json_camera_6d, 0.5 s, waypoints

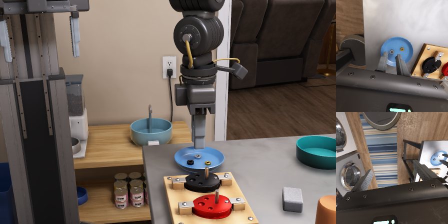R -234 -111 748, 1 94 34, 95 -12 29, 110. L 60 55 802, 2 94 34, 7 34 -94, 24. Camera 372, -1 -94 -34
{"right": {"position": [-0.234, -0.111, 0.748], "rotation": [-0.312, -0.317, 0.896, 0.950, -0.117, 0.290], "gripper": 0.110}, "left": {"position": [0.060, 0.055, 0.802], "rotation": [0.997, -0.042, 0.063, 0.073, 0.339, -0.938], "gripper": 0.024}}

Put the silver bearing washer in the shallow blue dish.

{"right": {"position": [-0.234, -0.111, 0.748], "rotation": [-0.313, -0.317, 0.895, 0.950, -0.118, 0.291], "gripper": 0.110}, "left": {"position": [0.037, -0.018, 0.774], "rotation": [0.997, -0.041, 0.064, 0.074, 0.337, -0.938], "gripper": 0.050}}
